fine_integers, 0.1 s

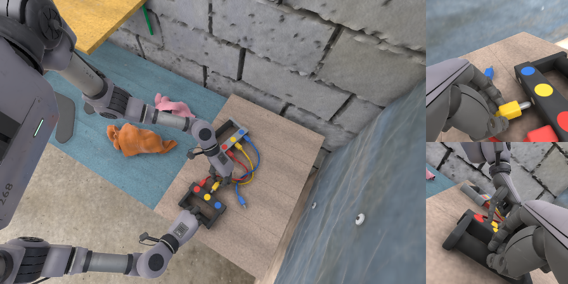R 329 0 36, 22 39 -90, 44 78 44, 4, tips 15 40 123, 21 59 126, 5 59 123, -11 41 61, -27 38 56. L 407 133 23, -8 -36 -93, -89 45 -9, 11, tips 14 -33 124, 22 -61 126, 5 -57 125, -12 -43 56, -28 -40 51. Base. Camera 433 -95 917, -7 40 -91, 99 14 -2
32861,23,3617,7464,28554,6669,428,1531,3973,12348,2146,5871,12553,500,5930,12296,-1145,4058,6147,-2719,3795,5559,40676,13260,2311,14757,-24421,3917,1103,1412,-3321,12426,2169,-6115,12573,500,-5734,12522,-1176,-4269,5557,-2773,-4007,5075,0,0,0

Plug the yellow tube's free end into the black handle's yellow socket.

32742,-31,2511,7509,28677,6364,0,1556,4394,12221,2142,5420,12426,500,5830,12467,-1139,4135,6089,-2713,3874,5466,40559,12707,2504,15033,-24411,3873,0,1812,-6021,11426,2069,-4615,12073,500,-4534,11922,-1156,-4200,5606,-2747,-3997,5093,0,0,-1
